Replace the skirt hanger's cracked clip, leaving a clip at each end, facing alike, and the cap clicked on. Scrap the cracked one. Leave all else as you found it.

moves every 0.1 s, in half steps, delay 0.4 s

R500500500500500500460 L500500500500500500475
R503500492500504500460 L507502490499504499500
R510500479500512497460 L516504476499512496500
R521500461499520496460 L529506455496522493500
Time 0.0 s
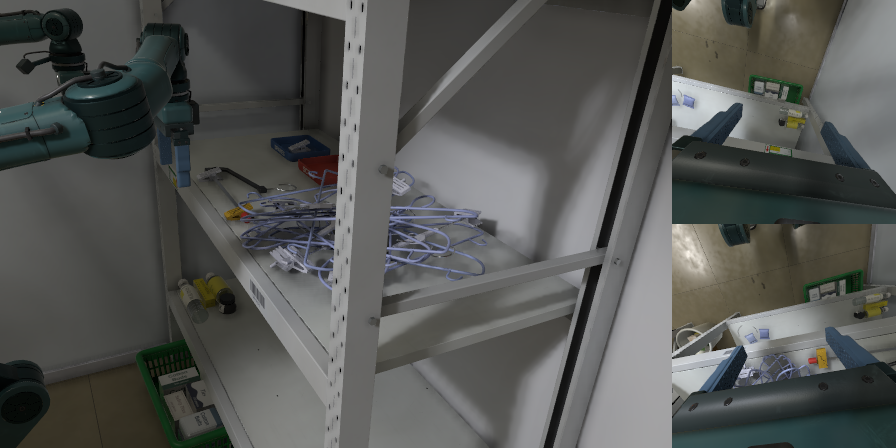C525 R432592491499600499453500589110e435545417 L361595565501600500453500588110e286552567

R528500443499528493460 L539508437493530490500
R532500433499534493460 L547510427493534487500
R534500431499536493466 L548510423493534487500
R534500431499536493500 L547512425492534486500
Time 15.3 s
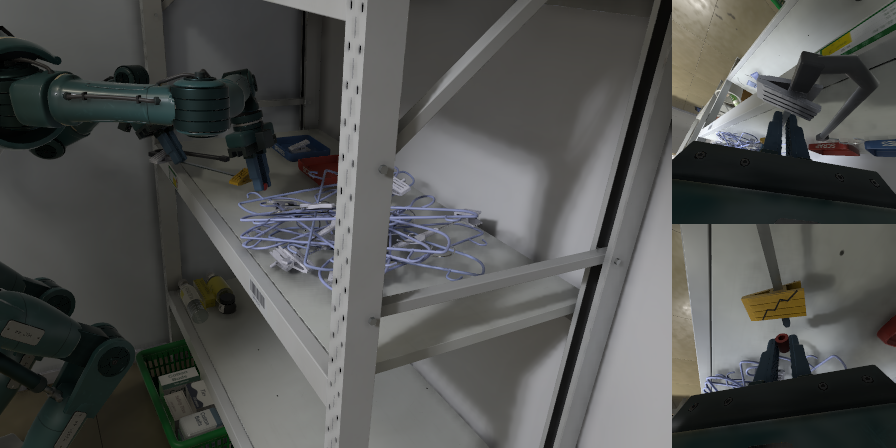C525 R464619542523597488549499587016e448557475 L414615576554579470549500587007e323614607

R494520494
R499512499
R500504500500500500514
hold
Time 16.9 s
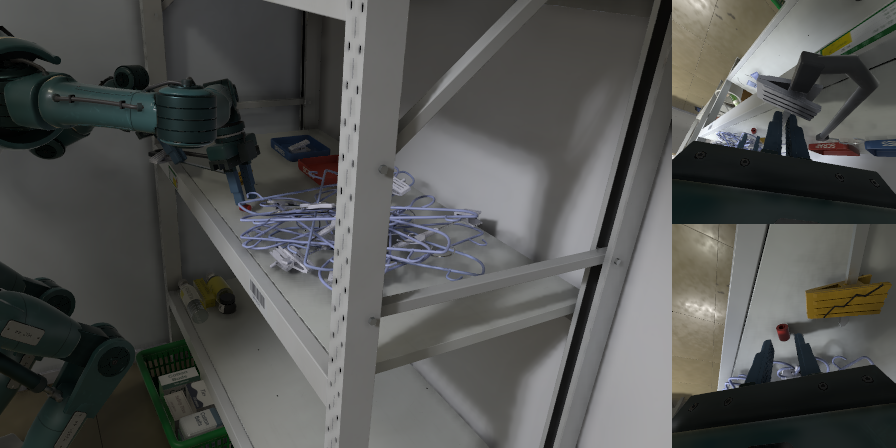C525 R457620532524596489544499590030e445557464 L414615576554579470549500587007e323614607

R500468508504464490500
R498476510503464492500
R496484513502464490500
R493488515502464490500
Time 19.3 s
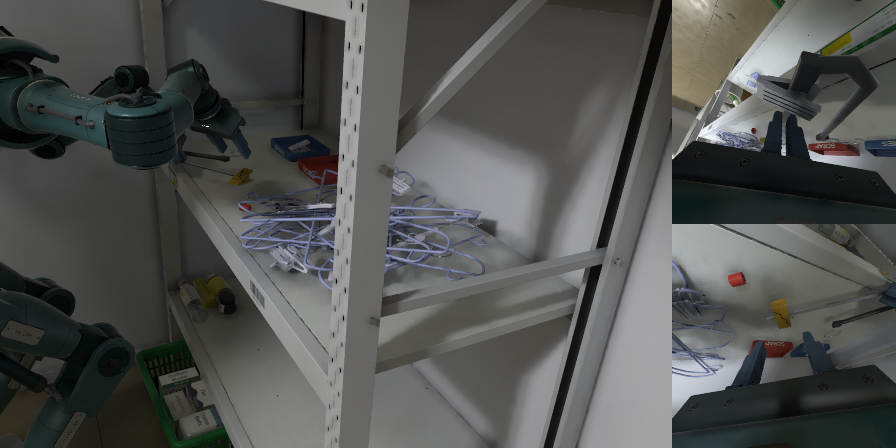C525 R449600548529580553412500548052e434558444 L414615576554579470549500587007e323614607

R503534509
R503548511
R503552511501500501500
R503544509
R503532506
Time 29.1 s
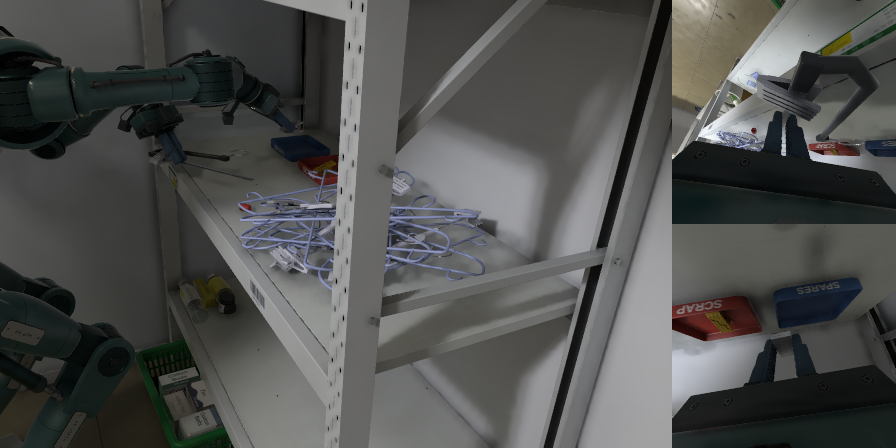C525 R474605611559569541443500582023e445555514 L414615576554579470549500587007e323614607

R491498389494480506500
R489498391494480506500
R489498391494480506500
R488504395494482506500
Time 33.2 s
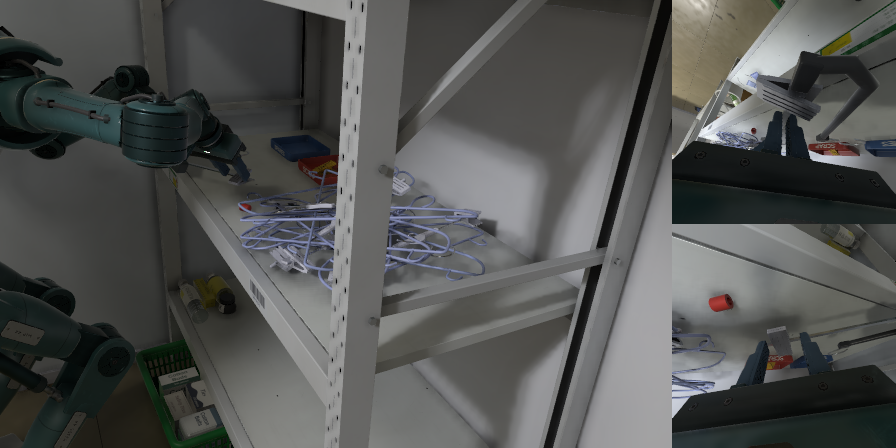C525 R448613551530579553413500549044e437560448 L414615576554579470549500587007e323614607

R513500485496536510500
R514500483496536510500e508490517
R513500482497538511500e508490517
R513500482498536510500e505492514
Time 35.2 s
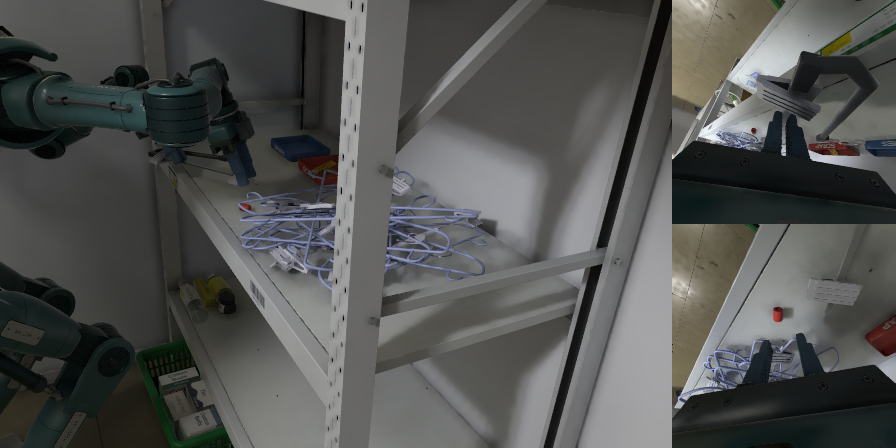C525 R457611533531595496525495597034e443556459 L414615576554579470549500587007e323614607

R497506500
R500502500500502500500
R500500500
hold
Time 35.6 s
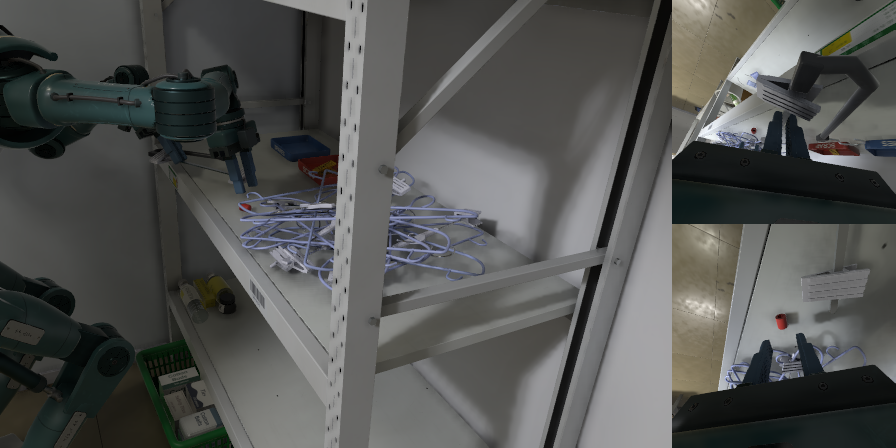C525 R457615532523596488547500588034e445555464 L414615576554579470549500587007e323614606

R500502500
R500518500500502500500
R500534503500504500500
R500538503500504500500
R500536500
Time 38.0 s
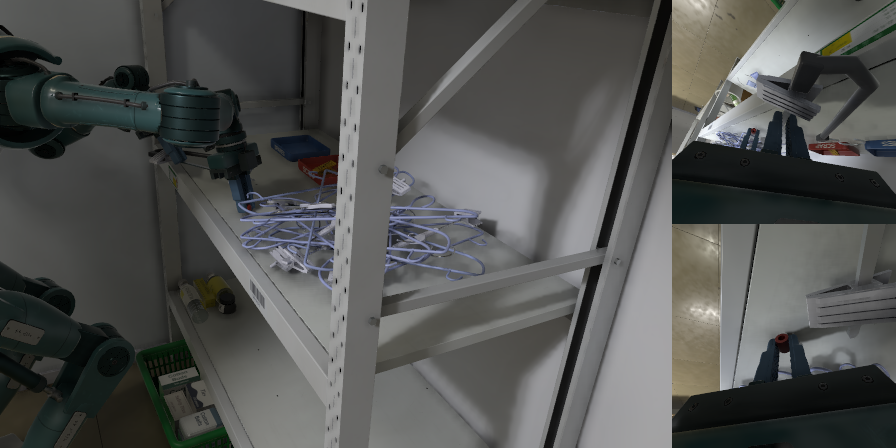C525 R457625532522597486551500586015e446558466 L414615576554579470549500587007e323614606

R519494543501498499500e508490545
R504498527501498499500
R498498513
hold
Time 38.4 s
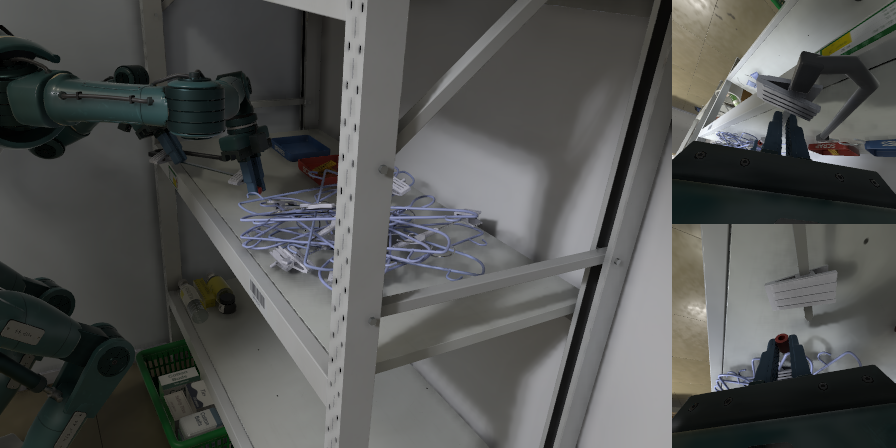C525 R463618539522597487550500587015e447556473 L414615576554579470549500587007e323614606

hold
R499500499
R497500500
R491500505
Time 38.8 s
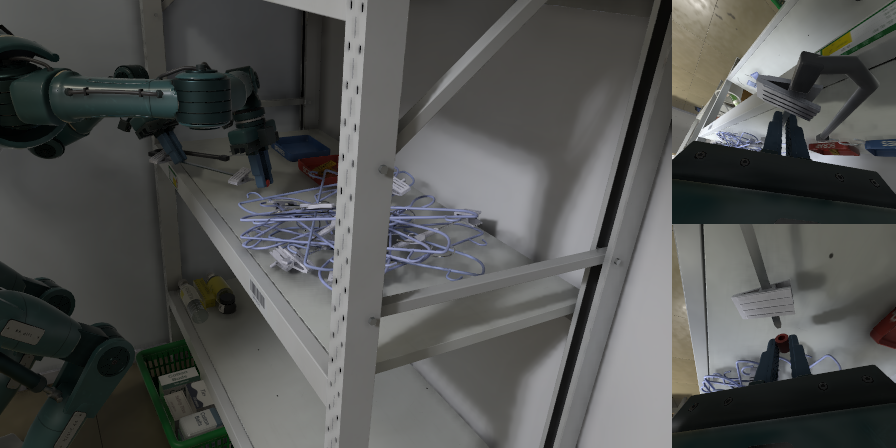C525 R465617546523597488549500587015e448555479 L414615576554579470549500587007e323614606

R483500511
R480500511
R483500508
R484500510
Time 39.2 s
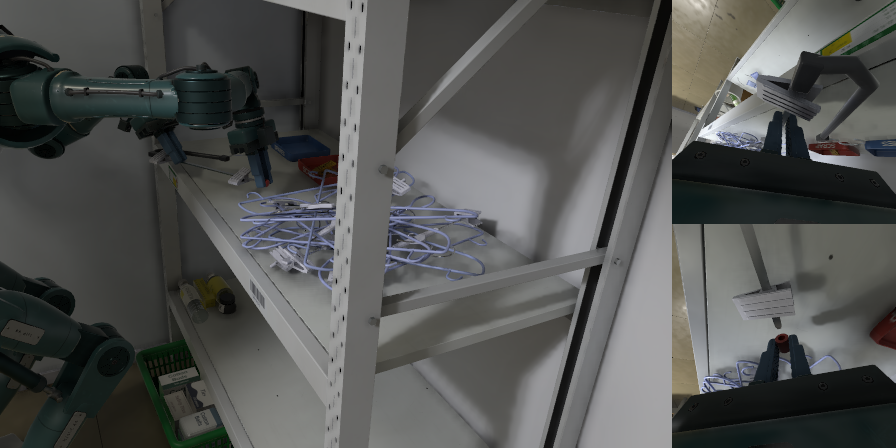C525 R465617546523597488549500587015e448555479 L414615576554579470549500587007e323614606

R484500510
R483500508
R481502510
R480502511
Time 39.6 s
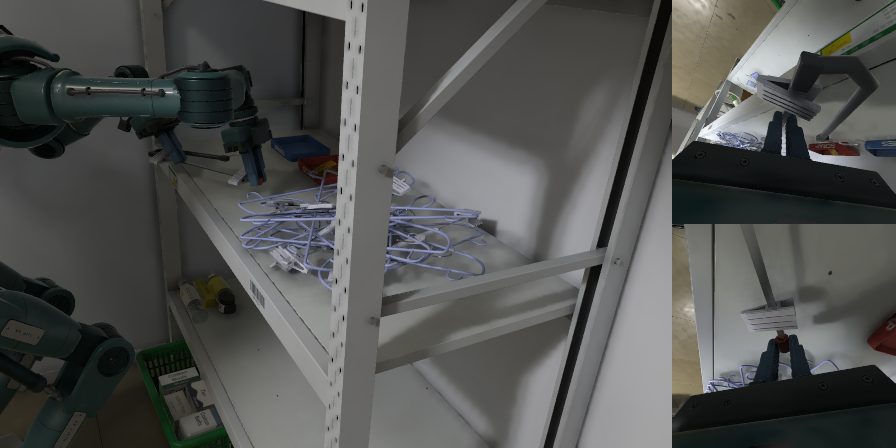C525 R461617548523597488549500587015e448555481 L414615576554579470549500587007e323614606

R479500512500498503500
R480498511
hold
hold
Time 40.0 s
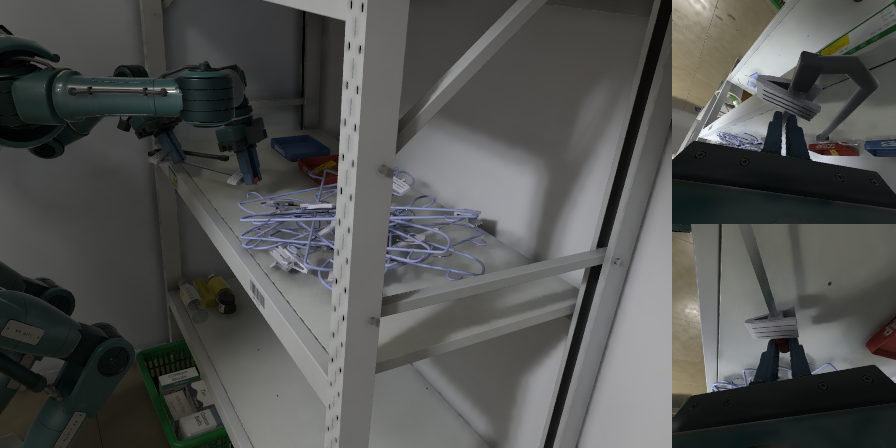C525 R458618550524596487549500587015e449555483 L413615577554579470549500587007e323614607

hold
R493500504
R501500499
R509500495
R511500495
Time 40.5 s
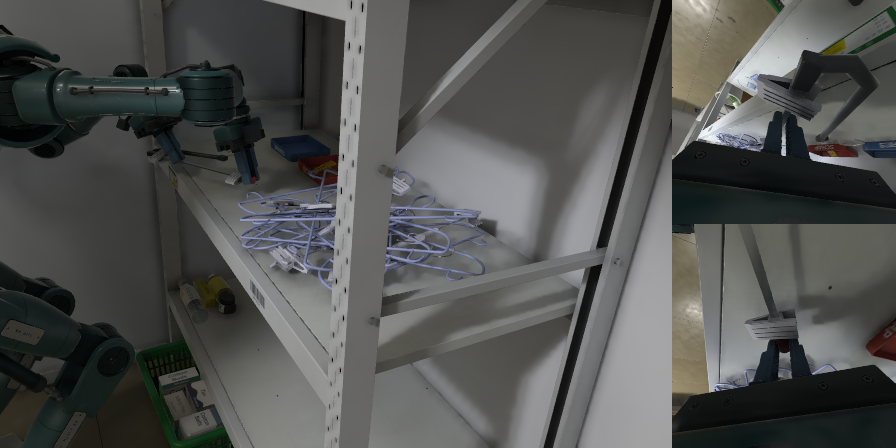C525 R457618550524596486550500587015e449555484 L412615577553579471549500587007e322614607

R509500495
hold
hold
hold
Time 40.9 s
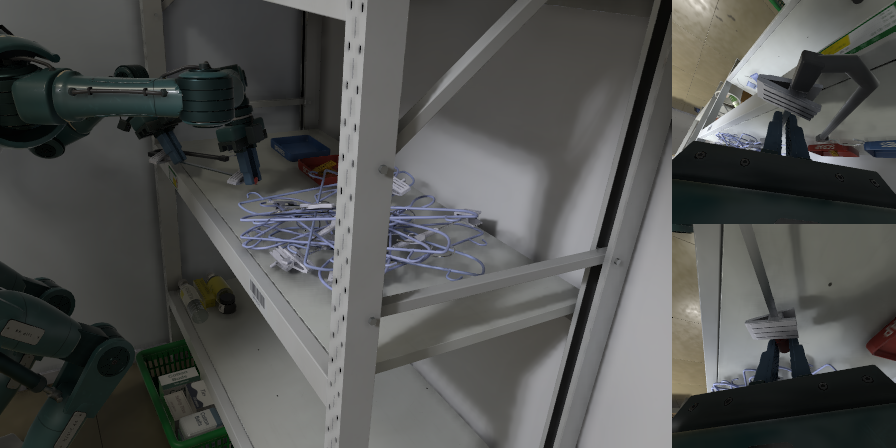C525 R459618550522597487549500587015e449555483 L414615576554579471548500587007e323614607

R500500500
R499500501500500500521
hold
R499502501
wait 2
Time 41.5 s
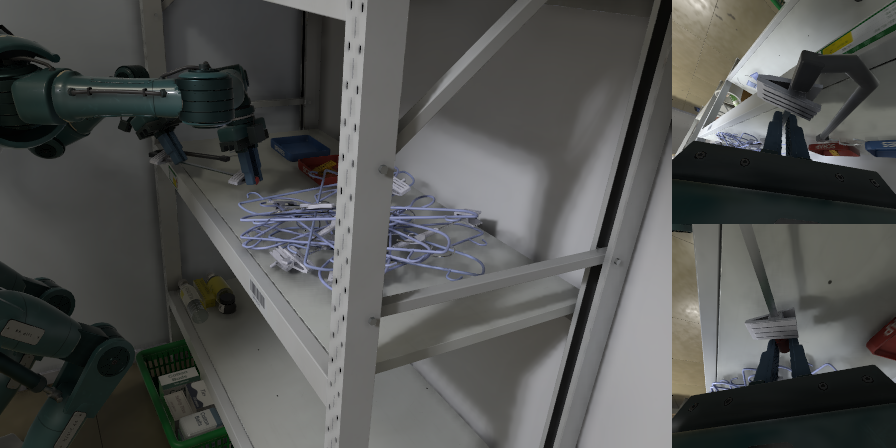C525 R459617550522597488549500587015e449555482 L414615576554579470549500587007e323614606

hold
R499484499
R499466499 L503500500
R497446491 L509500497500506500500
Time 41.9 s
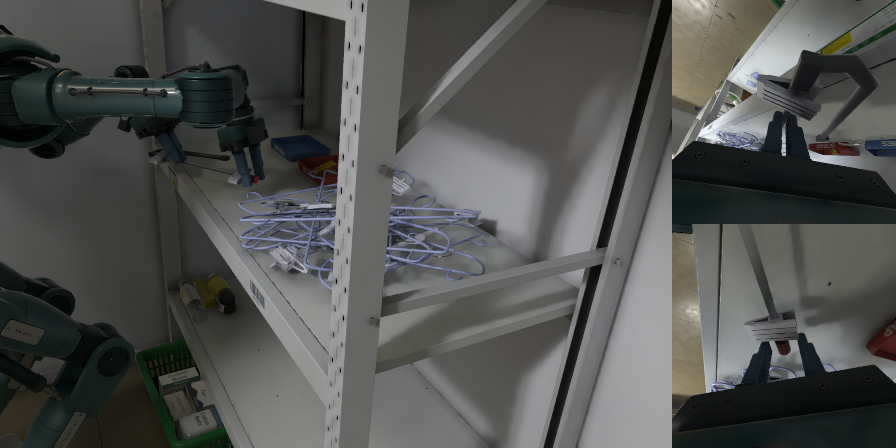C525 R459618550522597488549500587036e449555482 L414615576554579470549500587007e323614606

R496434484 L517502492500514500500
R492432472 L529504486500524500500
R488438464 L540506484500532500500
R491454467 L543506484499534499500
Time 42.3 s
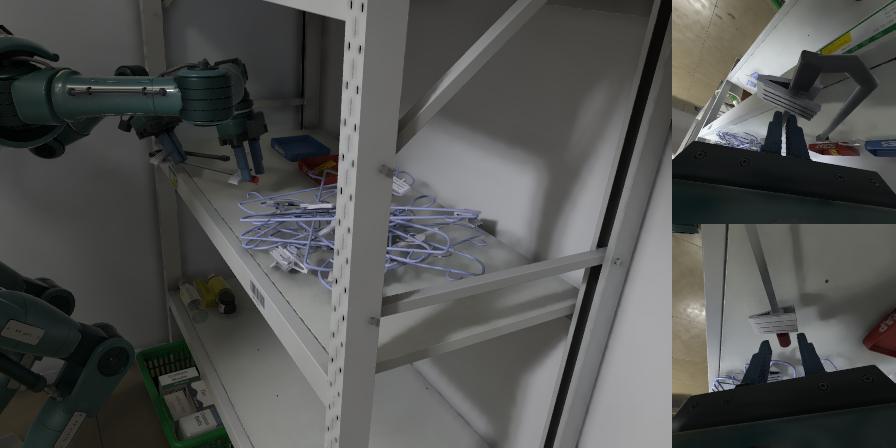C525 R458613550522597488549500587036e449554482 L414615576554579470549500587007e323614606

R495470477 L544506482500534497500
R497486489 L544508482501536499500
L543508484500534500500
L541506485500532500500
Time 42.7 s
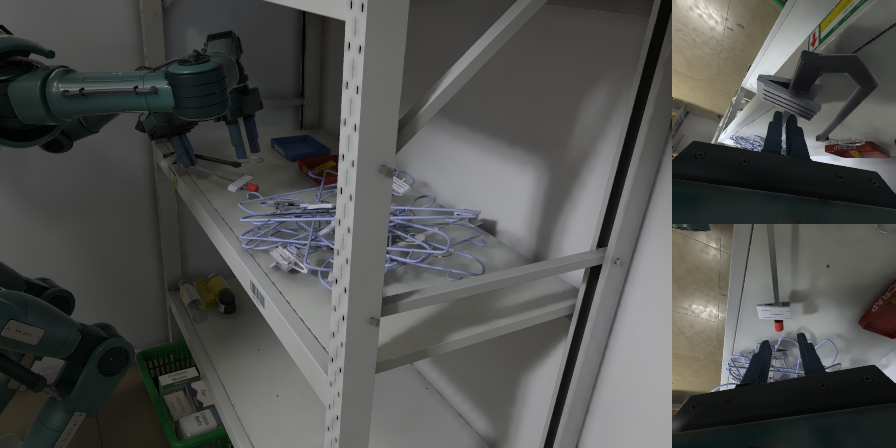C525 R457599543522597488549499587036e447550476 L421616573546579460565500576007e329610606

L537506487501530499500
L526510489501522499500
L516518493500512500500
L507522499500506500500
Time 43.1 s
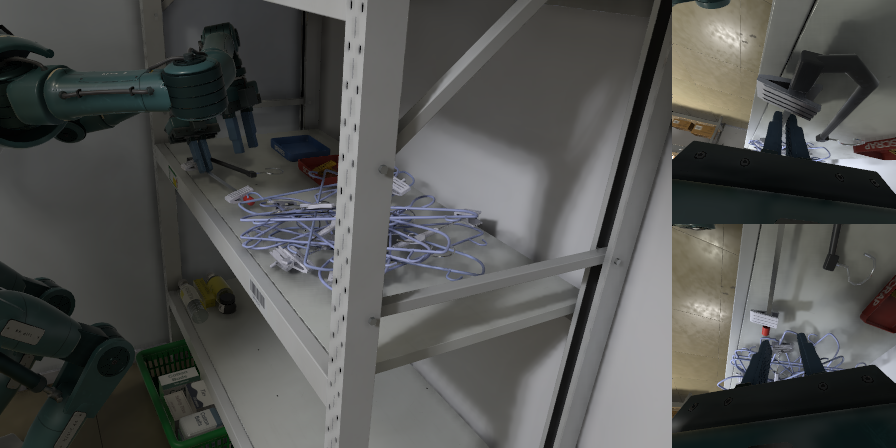C525 R456596541522597488549500587036e447549473 L431618570534579449583501556007e340602603

L503520500
L501512501
L500504500
hold
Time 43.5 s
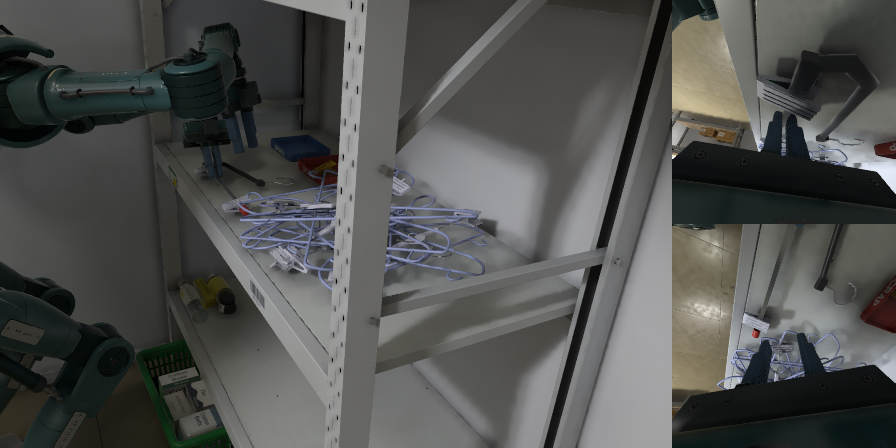C525 R456596541522597488549500587036e447549474 L436622568526579444590500543007e348594598

hold
L500502500500500500527
hold
L500500500
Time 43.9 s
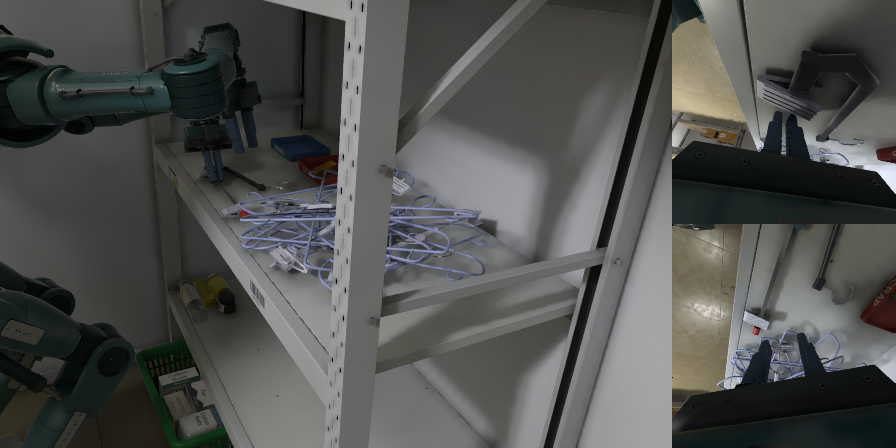C525 R456596541522597488549500587036e447549474 L436623568526579445590500543007e348595598

hold
hold
hold
L500496500
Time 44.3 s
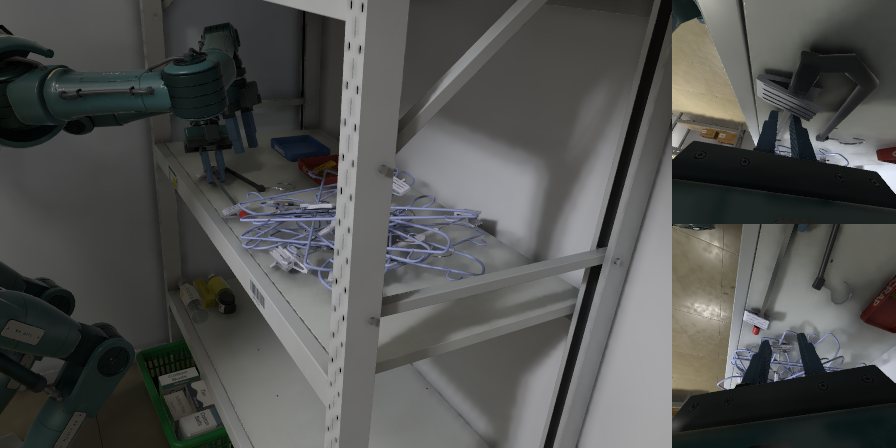C525 R456596541522597488549500587036e447549474 L436624568526579445590500543022e347595598

L501478496
L504456490
L507426487
L507410487e520454509
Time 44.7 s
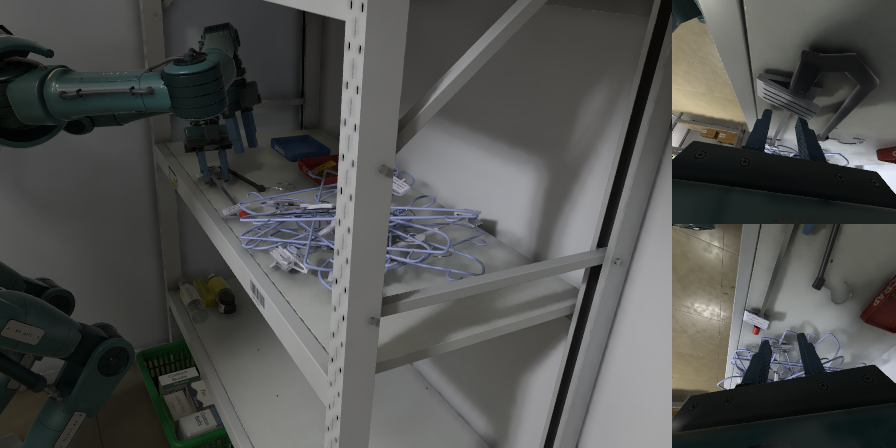C525 R456596541522597488549500587036e447549474 L436623568526579445590500543034e347595598

Re499492501 L506420489e517452514
L504444493e508462511
L501470496e504480504
Le501498499
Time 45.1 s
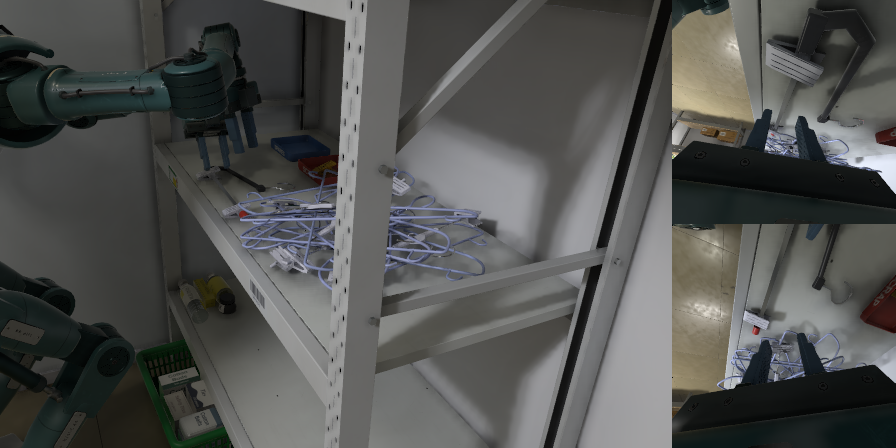C525 R456596541522597488549500587036e447549474 L437609565527579445590500543034e351588599

L500500500
hold
hold
hold
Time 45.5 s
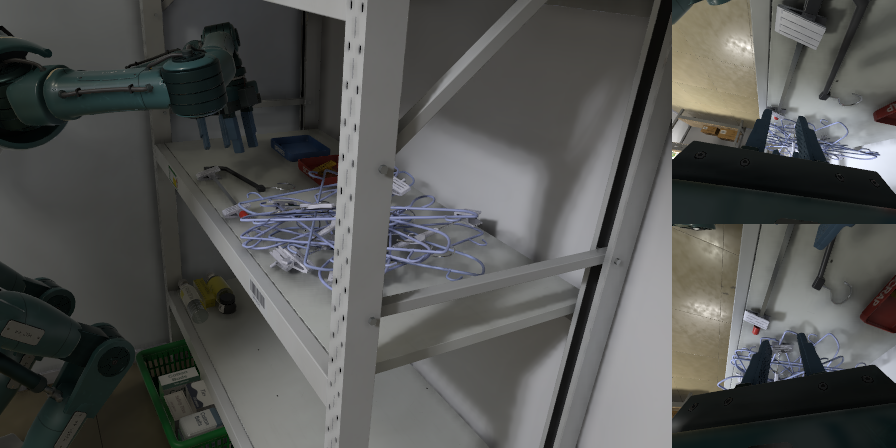C525 R456596541522597488549500587036e447548474 L437601564526579445590500543034e352583600

hold
hold
hold
hold
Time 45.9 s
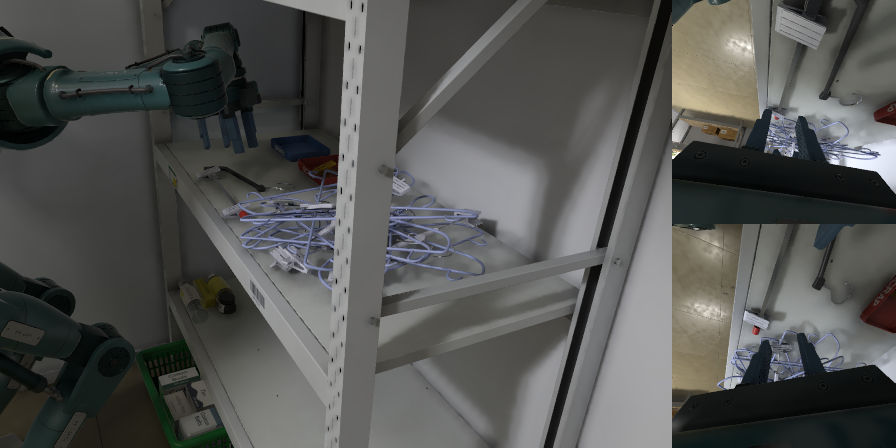C525 R456596541522597488549500587036e447548474 L437601564526579445590500543034e352583600

hold
hold
hold
hold
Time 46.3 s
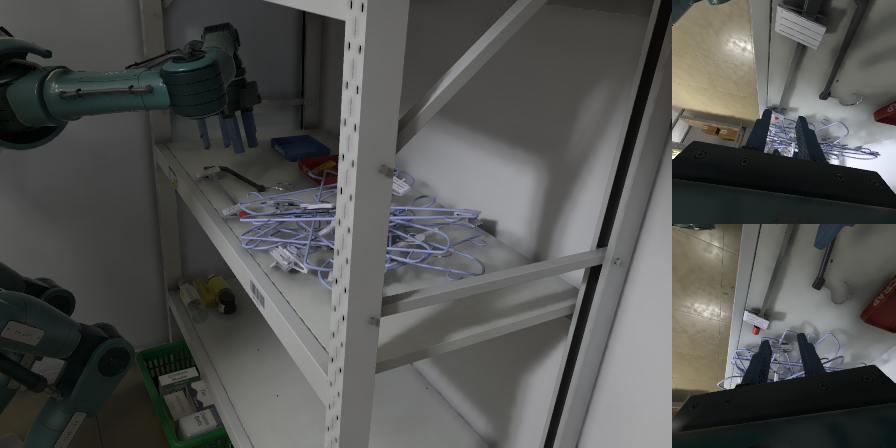C525 R456596541522597488549500587036e447548474 L437602564526579445590500543034e352583600

done
